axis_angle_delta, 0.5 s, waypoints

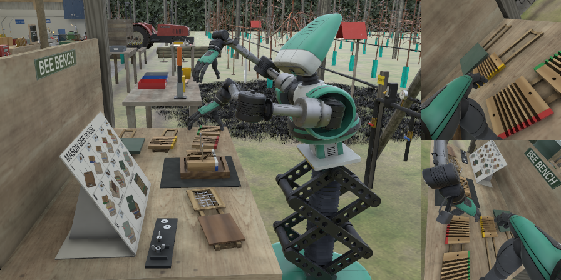R 476 -250 280, 0 0 -100, 64 77 0, 96, tips 15 -24 116, 21 118 117, 3 118 118, -13 119 114, -28 115 95. L 496 -97 86, 2 -1 -100, -99 13 -2, 96, tips 15 24 116, 21 -117 117, 4 -119 118, -12 -119 114, -28 -116 93. Base. Camera 552 1513 547, -4 -95 -30, -100 5 0

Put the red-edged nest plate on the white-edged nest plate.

right position: 0.0 0.1 0.0; thumb: 0.0 0.0 0.0; middle: 0.0 0.0 0.0; little: 0.0 0.1 0.0
left position: -0.4 -2.9 -1.2; rotation: -0.18 -0.38 -0.91 1.7; thumb: 0.0 0.0 0.0; index: 0.0 0.0 0.0; middle: 0.0 0.0 0.0; ring: 0.0 0.0 0.0; little: 0.0 -0.1 -0.1
base: 0.0 0.0 0.0
